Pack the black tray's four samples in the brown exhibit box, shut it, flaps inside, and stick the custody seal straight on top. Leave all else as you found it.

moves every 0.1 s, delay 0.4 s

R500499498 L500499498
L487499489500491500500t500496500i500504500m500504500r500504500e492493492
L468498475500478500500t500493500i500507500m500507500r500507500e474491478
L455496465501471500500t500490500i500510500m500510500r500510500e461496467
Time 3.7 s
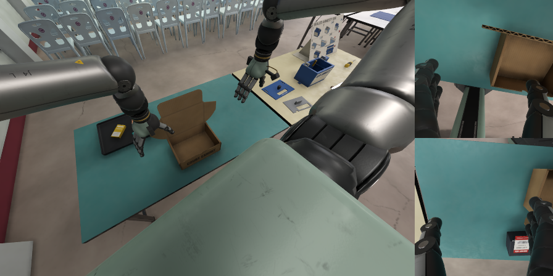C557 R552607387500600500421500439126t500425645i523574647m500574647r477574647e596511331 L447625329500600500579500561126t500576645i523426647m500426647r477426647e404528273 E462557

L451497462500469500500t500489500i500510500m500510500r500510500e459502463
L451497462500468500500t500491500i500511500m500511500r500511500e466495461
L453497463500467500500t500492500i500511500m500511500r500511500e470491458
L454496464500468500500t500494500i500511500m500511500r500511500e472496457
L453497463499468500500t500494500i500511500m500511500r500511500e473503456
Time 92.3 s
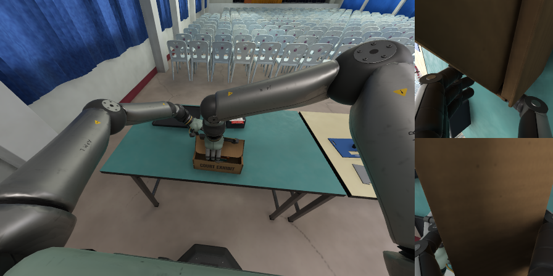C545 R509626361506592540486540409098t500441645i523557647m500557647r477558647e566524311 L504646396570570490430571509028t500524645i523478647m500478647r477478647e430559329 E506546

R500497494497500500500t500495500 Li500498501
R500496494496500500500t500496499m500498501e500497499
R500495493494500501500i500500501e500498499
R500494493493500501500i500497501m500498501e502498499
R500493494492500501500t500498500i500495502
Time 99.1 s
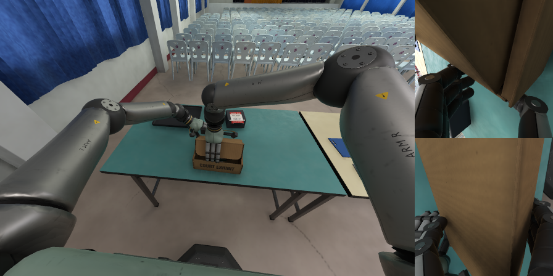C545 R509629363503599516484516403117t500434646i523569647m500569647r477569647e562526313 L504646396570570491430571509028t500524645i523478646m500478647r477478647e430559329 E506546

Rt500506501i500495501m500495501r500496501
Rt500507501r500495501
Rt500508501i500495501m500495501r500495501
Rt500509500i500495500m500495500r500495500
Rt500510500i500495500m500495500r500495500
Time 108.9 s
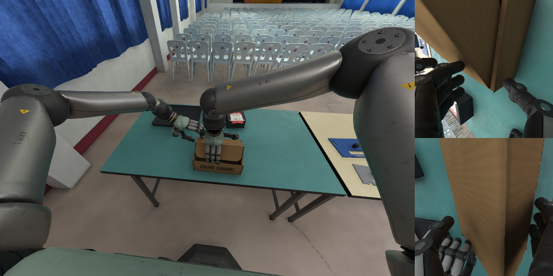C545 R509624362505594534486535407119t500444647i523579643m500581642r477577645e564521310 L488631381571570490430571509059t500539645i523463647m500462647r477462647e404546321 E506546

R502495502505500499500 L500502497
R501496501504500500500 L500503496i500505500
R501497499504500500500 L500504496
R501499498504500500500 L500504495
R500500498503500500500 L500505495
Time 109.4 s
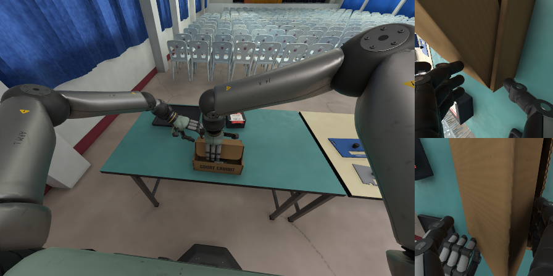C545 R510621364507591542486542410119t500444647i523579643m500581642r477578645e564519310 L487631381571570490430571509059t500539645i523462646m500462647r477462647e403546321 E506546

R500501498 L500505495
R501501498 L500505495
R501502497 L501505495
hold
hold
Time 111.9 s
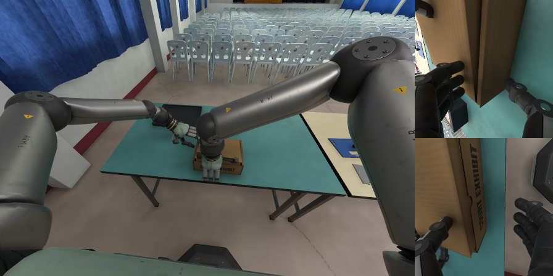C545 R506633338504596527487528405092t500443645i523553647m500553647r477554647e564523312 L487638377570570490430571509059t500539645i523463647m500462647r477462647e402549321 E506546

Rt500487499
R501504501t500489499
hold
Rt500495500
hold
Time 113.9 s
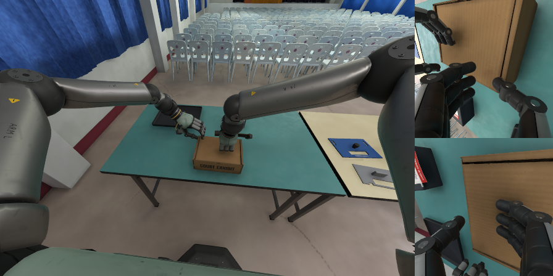C545 R525626372503588548492548413044t500463645i523524647m500525647r477525647e577522309 L491626379562578492422562511024t500522644i523480646m500480647r477480647e406538321 E506546

R526496545510498499500t500502500i500499500m500499500r500499500e515524502 L507502500501500504500
R524498543510498500500t500503500m500499500r500500501e510521502 L505505500500500503500i500498501
R521502539508498500500t500510498i500497499m500497499r500497499 L503507500500500502500m500499500r500499500
R515508534506498500500t500501501i500502501m500502501r500502501e500525505 L501508499
R508509524504499500500m500503501r500502500e499526505 L499508499
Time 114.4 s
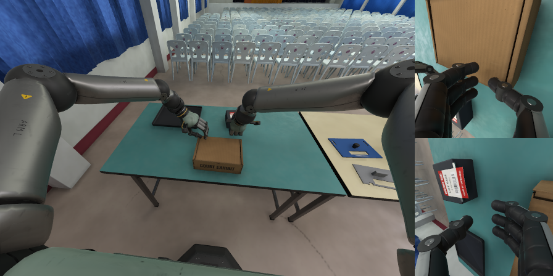C545 R540625398503578562496562422024t500476644i523518646m500518646r477518646e586530309 L495627380554584493417555511015t500516644i523483646m500483646r477483646e412536323 E506546

R503505510i500503501e498515503 L500509499
Rr500502500 L500507498
hold
R500500499 Lt500504501
Lt500505502
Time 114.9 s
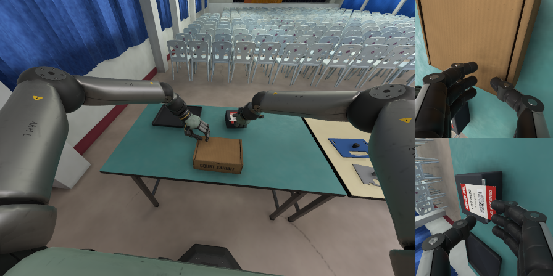C545 R549628416502571570498570429023t500479644i523520647m500520647r477520646e589542310 L496631380552585493416553511019t500519645i523482647m500482647r477482647e415538324 E506546

L501502498t500506502
Lt500507503
R500501499
R502510501500499500500 Lt500508503
R503519504 Lt500508503
R502520504 Lt500509503
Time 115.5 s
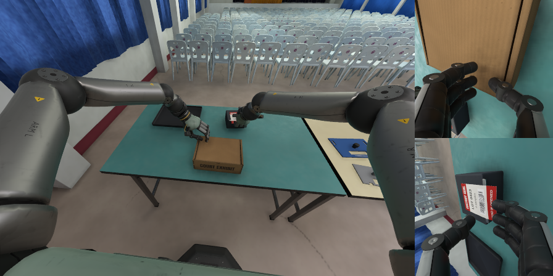C545 R549628416501571570498570429025t500478645i523521647m500521647r477521646e589542311 L496632380553585493416553511016t500516643i523482647m500482647r477482647e416539325 E506546

R501516503
R500510504 Lt500510503
R500505505
R500500507 Lt500510503
R500497507 Lt500511503
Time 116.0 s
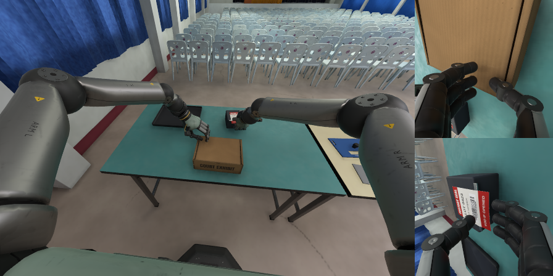C545 R550635418501571570499570429025t500478645i523521647m500521647r477521646e588547312 L496631380553585493416553511017t500517644i523482647m500482647r477482647e416539325 E506546

R500497504
Lt500512503
hold
Lt500512503
Lt500512503
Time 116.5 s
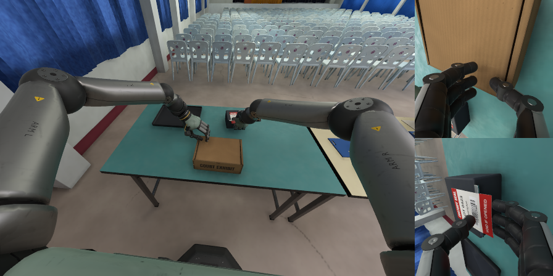C545 R550637421501571570499570429025t500478645i523521647m500521647r477521646e585550313 L496631380553585493416553511018t500518644i523482647m500482647r477482647e416539325 E506546

Lt500512503
R500500500
R500500501 Lt500513503
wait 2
R500499499
hold
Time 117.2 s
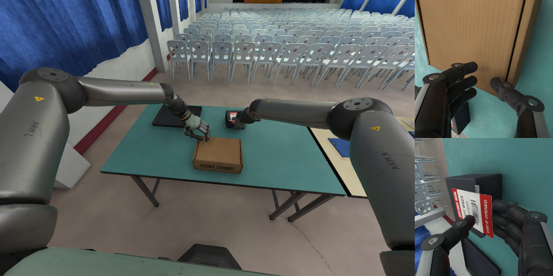C545 R550637422501571570499570429025t500478645i523521647m500521647r477521646e584550313 L496631380553585493416553512019t500519644i523482647m500482647r477482647e416539325 E506546

Rt500518497i500497500m500487497r500497500
Lt500513504
Rt500517497m500488497
Rm500488497
Rt500506498
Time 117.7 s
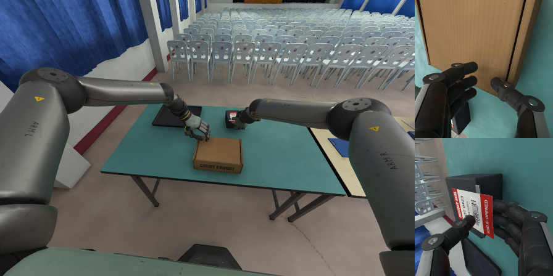C545 R550637422501571570499570429025t500478645i523521647m500521647r477521646e584550314 L496631380553585493416553512019t500519644i523482647m500482647r477482647e416539325 E506546

Rt500508497m500488496
Rt500511495m500487494
Rt500513494m500485492 Lt500512503
Rt500514493
Rt500515493
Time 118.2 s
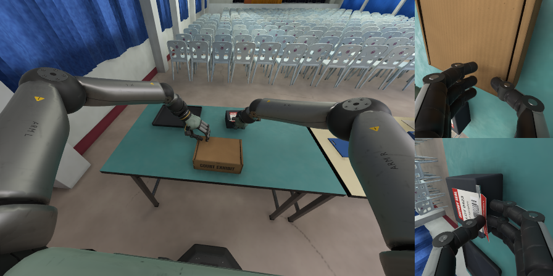C545 R550637422501571570499570429000t500494643i523518647m500508645r477518646e584550314 L496631380553585493416553512020t500519645i523482647m500482647r477482647e416538325 E506546

Rt500515492
Lt500512502
hold
R500497499 Lt500511502
R500490501
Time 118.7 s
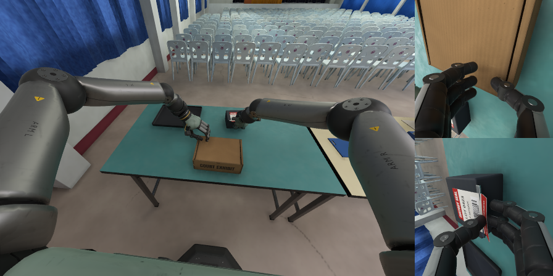C545 R550637422501571570499571429000t500495643i523518647m500508645r477518646e584550314 L496631380553585493416553512020t500519645i523482647m500482647r477482647e416538325 E506546

R500484502
R500480503
R500478503
R500474503
R500475501501500500500 Lt500512504
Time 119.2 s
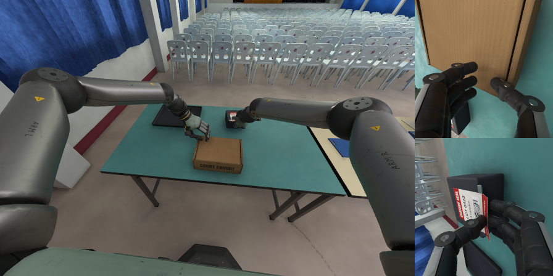C545 R550636422501571570499570429000t500496643i523518647m500509645r477518646e584549313 L496631380553585493416553511019t500519644i523482647m500482647r477482647e416538325 E506546

R500485498
hold
hold
hold
hold
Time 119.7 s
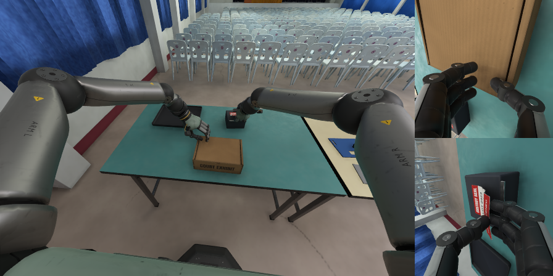C545 R550624424501571571499571429000t500501640i523518647m500512647r477518646e584544313 L496631380553585493416553512019t500519644i523482647m500482647r477482647e416538325 E506546

R499482497 Lt500511503
R498465493e502478496
R491466482500501500500e504475494 Lt500511503
R483478471500502500500e504480494
R477487464500503500500
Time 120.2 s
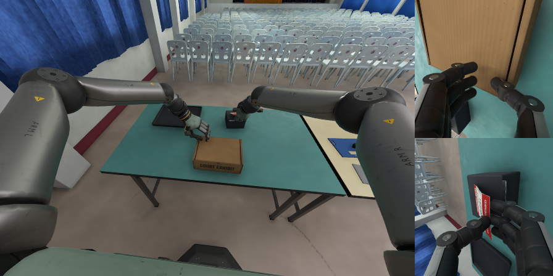C545 R550624424501571571499571429000t500501640i523518647m500512647r477518646e584544313 L496631380553585493416553512019t500519645i523482647m500482647r477482647e416538325 E506546

R475495461500503500500
R474498460500503500500
R475498461499503500500
R473497460499502500500
R473498460500503500500e484491502
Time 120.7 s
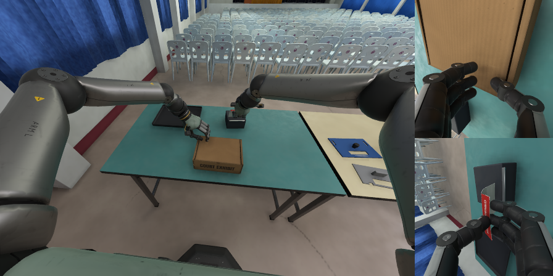C545 R543611413502570571497571430000t500501640i523518647m500512647r477518646e587532310 L496631381553585493416553512019t500519645i523482647m500482647r477482647e416538325 E506546

R474498460500503500500 Lt500510503
R474498459499503499500
R475497460499503499500
R476500462500503500500e470488502
R483509465e471486500
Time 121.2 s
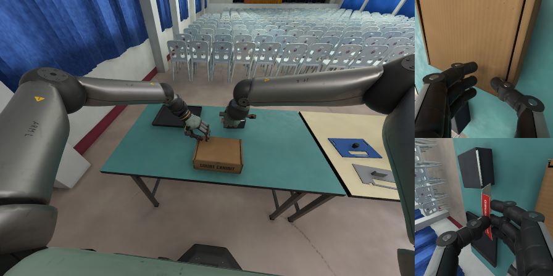C545 R529609392506570571493571430000t500501640i523518647m500512647r477518646e584527309 L496631381553585493416553512019t500519645i523482647m500482647r477482647e416538325 E506546

R492519471
R497523475
R498522477e485504503 Lt500511502
R498520479e480498501
R498518482e483500501
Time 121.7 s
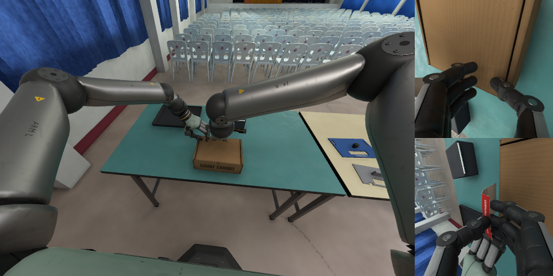C545 R516610371509570571490571430000t500501640i523518647m500512647r477518646e571521310 L496631381553585493416553512019t500519645i523482647m500482647r477482647e416539325 E506546

R499518485e489508503
R499517489 Lt500511503
R500516494
R500514499
R500509500
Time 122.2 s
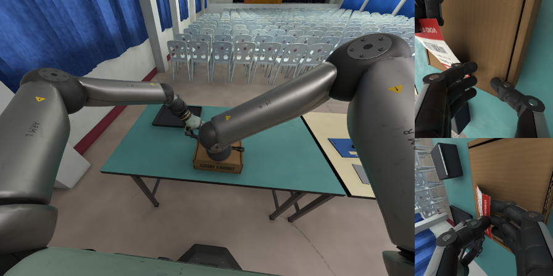C545 R514623359509570570490571430000t500501640i523518647m500512647r477518646e560524312 L496631381553585493416553512019t500518644i523482647m500482647r477482647e416539325 E506546

hold
hold
Lt500511504
Rt500497501m500485493
R501499500t500498500m500496498
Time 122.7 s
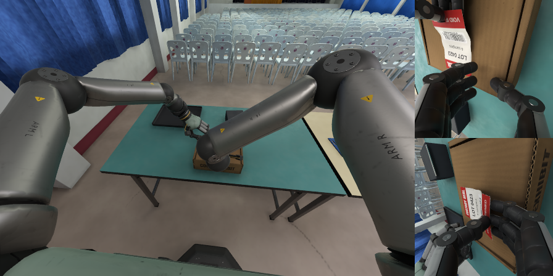C545 R514630357509571570490571430000t500501640i523518647m500512647r477518646e558528313 L496631381553585493416553512019t500519644i523482647m500482647r477482647e416539325 E506546

R501498501m500502500
R501497501i500501500r500501500
R501497501t500499499i500502500m500503500r500502500
R501498501m500502500
R501498501t500497500i500504500m500504500r500504500
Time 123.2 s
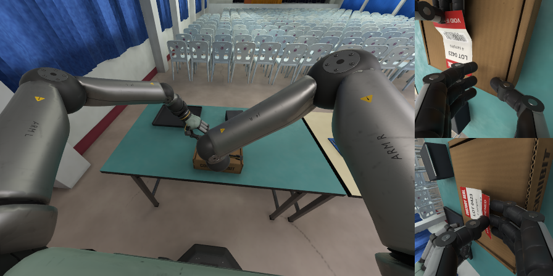C545 R514630357509571570490571430000t500499641i523518647m500511647r477518646e559528314 L496631381553585493416553512019t500519645i523482647m500482647r477482647e416538325 E506546

R501498501t500489502i500507500m500507500r500507500
R501497501t500481504i500509500m500511500r500510500 Lt500512503
R501497501t500478504i500511500m500514499r500511500
R500498501t500479503i500511500m500515499r500512500
R500498501t500484502m500513499
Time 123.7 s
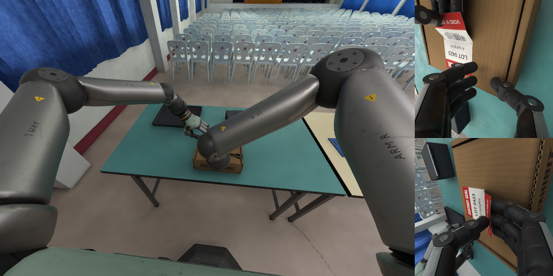C545 R514628358509571570491571430001t500497640i523521647m500516647r477521646e560527313 L496631381553585493416553512019t500519645i523482647m500482647r477482647e416538325 E506546

R501498501i500504500m500510499r500504500
R501498500i500501500
R500498500i500499500m500503499r500498500
R500498499i500498500m500501500 Lt500512502
Ri500497500m500499500r500497500
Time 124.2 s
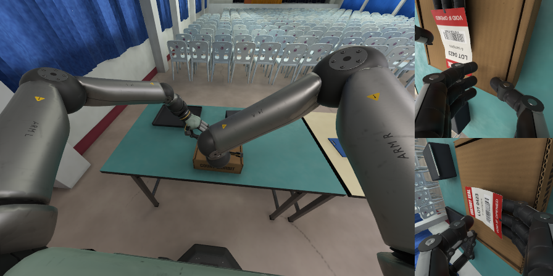C545 R514627359510570570490571430041t500473644i523534647m500532646r477535646e560527313 L496631381553585493416553512019t500519645i523482647m500482647r477482647e416538325 E506546

R500499495i500497500m500498501r500497500
R499499490i500497500m500497501r500497500
R499499486m500498501r500497500
R499498483m500499500e493496499
R499497480e487489496
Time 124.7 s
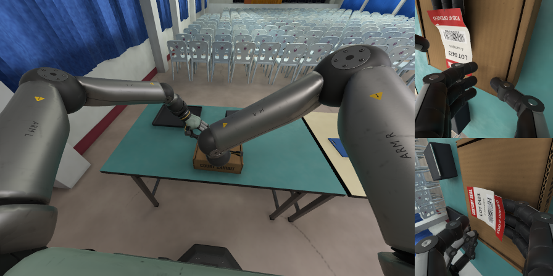C545 R514627360509570570491571430050t500469645i523533647m500536646r477534647e560526313 L496631381553585493416553512019t500519644i523482647m500482647r477482647e416538325 E506546

R499497480e483485494 Lt500512504
R500497486m500501499e489489495
Lt500512504
Rm500499500
hold
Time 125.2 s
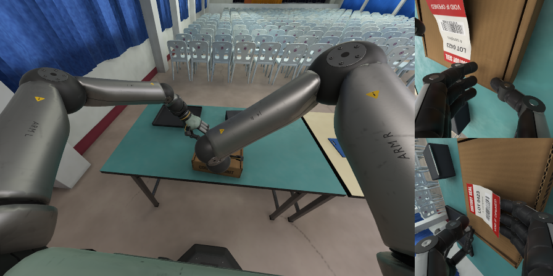C545 R513626353509570571490571430044t500468645i523531647m500530647r477531647e556524312 L496631380553585493416553511019t500519644i523482647m500482647r477482647e416539325 E506546

hold
hold
R500499496
R499498492
R498498491e493496498
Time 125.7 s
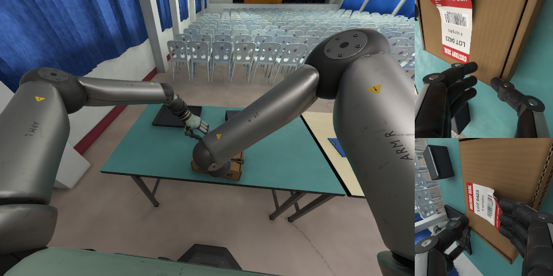C545 R513626350509570570490571430044t500468645i523531647m500531646r477531647e553521311 L496631381553585493416553511019t500519644i523482647m500482647r477482647e416539325 E506546

R499498492e491493496
R500499495e494495497 Lt500511504
hold
hold
Lt500512503
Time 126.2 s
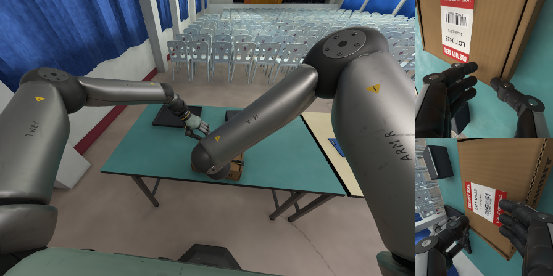C545 R512625348509571570490571430044t500468645i523531647m500530647r477531647e551520311 L496631380553585493416553511019t500519644i523482647m500482647r477482647e416539325 E506546

R501497500
R501488504501500500500
R502480511503499500500
R505485525507498499500
R507496538510497499500
R507502544511497499500e507511506
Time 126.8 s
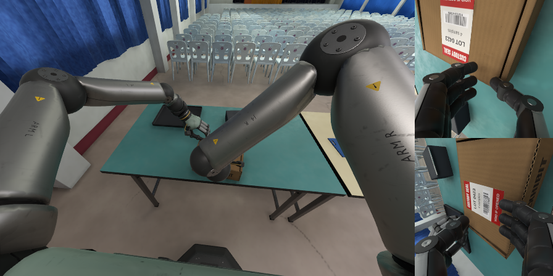C545 R512625347509571570490571430044t500468645i523531647m500530647r477531647e550518310 L496631381553585493416553511018t500518645i523482647m500482647r477482647e416539325 E506546

R508503543512497500500e508514507
R507504541511496500500e518522510
R507507537510497500500e527528511
R507511529506498500500e525530510 Lt500513503
R505515519503499500500e520526507
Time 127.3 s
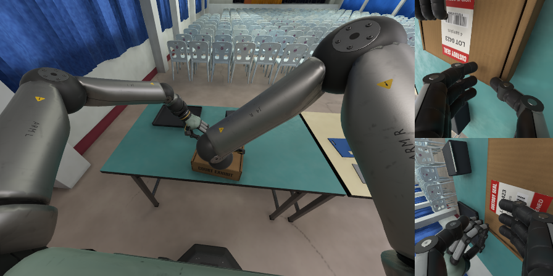C545 R514620363508560579494580440044t500468645i523531647m500530647r477531647e554518310 L496631381553585493416553511019t500518645i523482647m500482647r477482647e416539325 E506546

R502514509e510520505
R500512500e502513503
R499507493e498505501
R497506487m500502500e497505501 Lt500512502
R495505481i500504500r500504500
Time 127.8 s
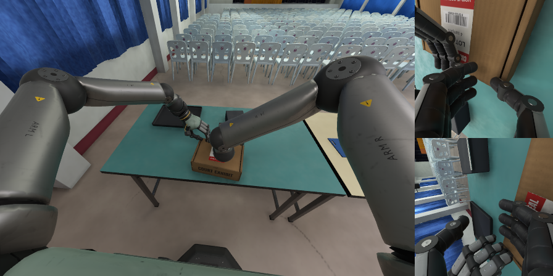C545 R518625381505549587497587451044t500468645i523531647m500530647r477531647e564532315 L496631380553585493416553511019t500519645i523482647m500482647r477482647e416539325 E506546

R494505477i500505500m500505500
R494504476i500506500m500506501r500506501
R494504477i500507501m500507501r500507501 Lt500512503
R494504477i500508501m500508501r500508501e485508502
R494504476499500500500i500508501m500508501e479500500
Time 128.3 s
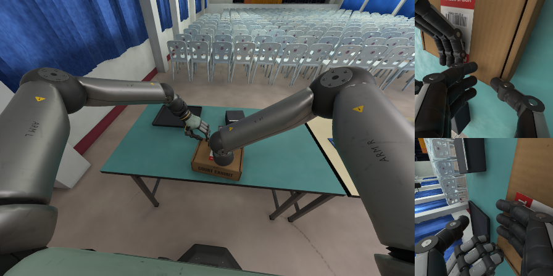C545 R517627378505548588497588452040t500468645i523526646m500526646r477527646e564535316 L496631381553585493416553511019t500519644i523482647m500482647r477482647e416539325 E506546

R494505476497500500500i500508501m500508501r500508501e477493498
R495506477495500500500i500508501m500508501r500508501e479490497 Lt500512504
R496507478493501500500i500509501m500508501r500508501e480485495
R496507479493501500500m500509501r500508501e483486495
R497507485495500501500r500509500e490493497
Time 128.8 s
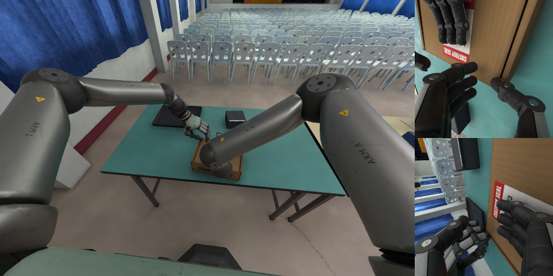C545 R513627365504549587498587451042t500468645i523528646m500528646r477528646e556536316 L496631381553585493416553512019t500519644i523482647m500482647r477482647e416539326 E506546

R499506492i500509500m500509500r500509500e495500499
Rm500509500r500509501
Ri500510500r500509501
R500504496t500498500i500511500m500511500r500510501 L499502499t500513503i500498500m500498500r500498500
R500496494499501500500t500495500i500515500m500515500r500514500 L496488500t500518503i500495500m500495500r500495500
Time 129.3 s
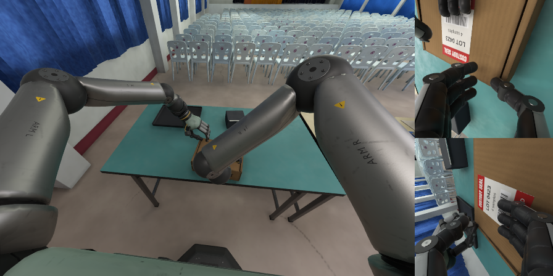C545 R511628357504557582497582443043t500468645i523529647m500529647r477529647e550529314 L496631381553585493416553512019t500519644i523482647m500482647r477482647e416539326 E506546

R501487490498501500500t500492500i500519499m500518499r500517499e496483494 L491472501t500522502i500492500m500491500r500491500
R504486480493502500500i500516499r500514499e500472490 L480463504t500516500i500490500m500489500r500489500
R507490470487503501500i500502500m500501500r500502500e513474491 L468462506t500506498i500488500m500488500r500488500
R509496466483503501500i500493500m500494500r500494500 L461467507t500503498i500488500m500488500r500488500
R510501469482503501500i500491501m500492501r500492500 L462471509i500491500m500491500r500491500e489491493
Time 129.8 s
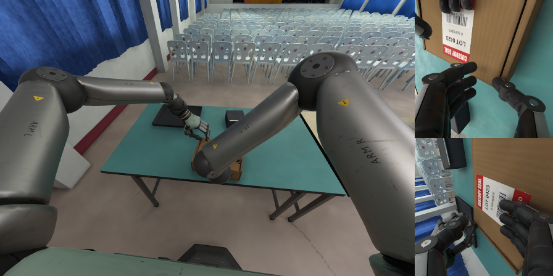C545 R511627356504558581497581442050t500467645i523534646m500535647r477535647e550528313 L495629380552585493416553511027t500525646i523480647m500481647r477481647e415537325 E506546

R509511478485503501500r500494500 L477483506
R506519487488502501500m500497500 L493494502i500497500
R504524496492501501500
R502523502495500501500e512525509
R500515508
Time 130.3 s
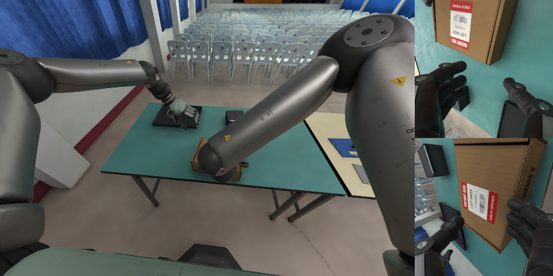C545 R515625341506577563492563423061t500461645i523540646m500540647r477540646e559518310 L477610385553585493416553511058t500539645i523464647m500464647r477464647e407528319 E506546

R499506512
R499501513
R500499513
R500499514i500499500
R500499514
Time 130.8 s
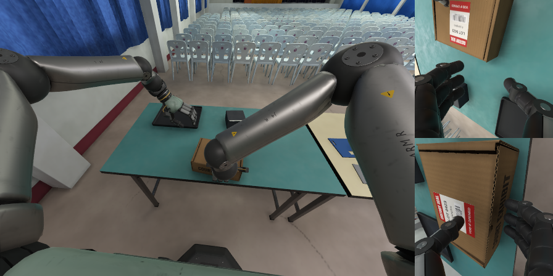C545 R515635340506584554490554417059t500461645i523538647m500538646r477538647e564526312 L476610385553585493416553511060t500540645i523462647m500462647r477462647e407528319 E506546

R500499514i500498500
R500498511
R501494498
R503487486500500500500
R508476485498500500500
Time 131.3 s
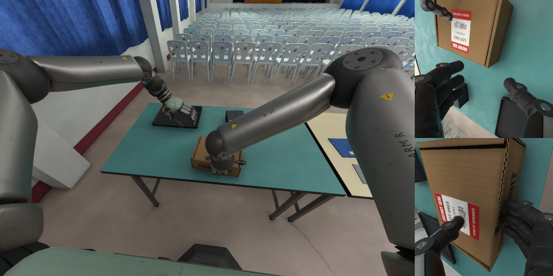C545 R515635348506584554490554417059t500461645i523539647m500538646r477538647e566527313 L477610385553585493416553511060t500540645i523462647m500462647r477462647e407528319 E506546

R513467489496500500500
R515462493495500501500i500501500e527474484
R516461495494501501500e527473481
R516461495494501500500e524471478
R514464494495500500500e521476479
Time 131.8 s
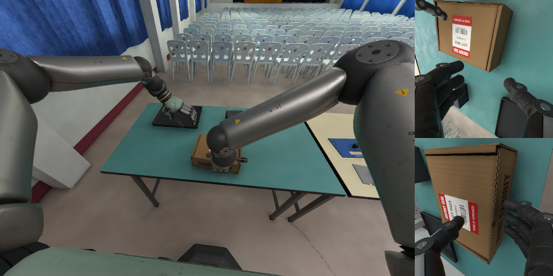C545 R516630347506585553491553416059t500460645i523538647m500538646r477538647e569523311 L477610385553585493416553511060t500540645i523462647m500462647r477462647e407528318 E506546

R509477496497500500500e514487488
hold
hold
hold
hold
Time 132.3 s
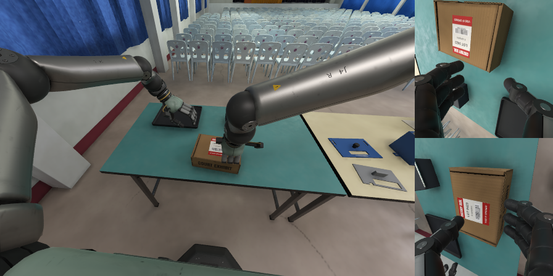C545 R525608344505590544490545411059t500460645i523538647m500538646r477538647e584507299 L476610385553585493416553511060t500540645i523462647m500462647r477462647e407528319 E506546

hold
R501499498
R501499498
hold
hold
